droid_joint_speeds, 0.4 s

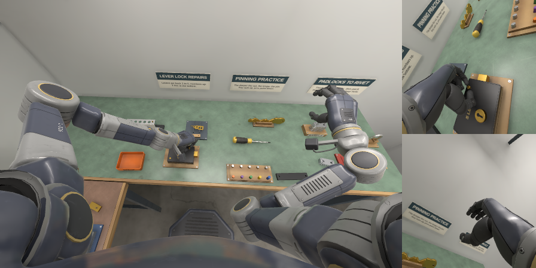R joints -38 17 89 123 50 -66 -53, 479 -357 355, 77 -4 -64, 64 -3 77, 50, tips 15 14 124, 21 79 126, 4 79 125, -12 80 122, -28 82 109. L joints 31 78 -139 88 10 -16 82, 450 86 34, 0 1 -100, -69 72 0, 6, tips 18 -32 106, 18 -62 108, 6 -43 73, -10 -40 65, -22 -40 58. Torso joints 772. Base. Head 3 58. Camera 102 5 739, 53 3 -85, 5 -100 0

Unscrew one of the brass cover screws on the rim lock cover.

[-0.01, -0.01, 0.01, 0.01, 0.00, 0.00, 0.01, 0.48, 0.000, 0.000, 0.000, 0.000, 0.000, 0.000, 0.000, 0.000, 0.000, 0.000, 0.000, 0.000, 0.000, 0.000, 0.000, -0.32, 0.03, 0.06, -0.90, -1.14, 2.03, -0.32, 0.94, 0.000, 0.000, 0.000, 0.000, 0.000, 0.000, 0.000, 0.000, 0.000, 0.000, 0.001, 0.003, 0.000, 0.000, 0.000, 0.000, 0.000, 0.000, 0.000, 0.00, 0.00]
